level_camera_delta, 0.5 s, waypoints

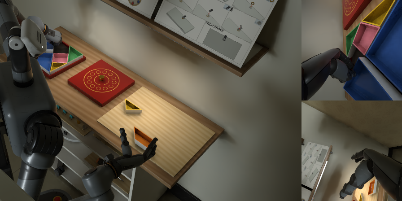R 74 992 836, 11 -13 99, 95 31 -7, 96, tips 17 -13 122, 29 106 123, 6 107 125, -18 107 121. L -401 1338 1779, -13 84 53, -99 -13 -3, 0, tips 17 -38 123, 24 -52 125, 6 -51 124, -14 -43 56. Base. Camera 1399, 8 69 71, 99 -12 0

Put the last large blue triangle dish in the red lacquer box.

R500500499 L500520497500500500501t506462478i498524487m500515491r500500500 B500500501
